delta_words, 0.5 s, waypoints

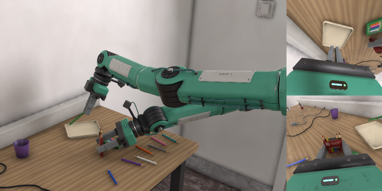R -124 612 1003, -89 41 -18, -19 0 98, 49. L -192 564 1165, -39 90 -17, 38 0 -92, 6. Camera 1448, 2 39 92, 100 -4 0

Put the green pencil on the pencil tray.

R right 0 close 4 L right 12 down 42 away 3 tipaway 0 close 1
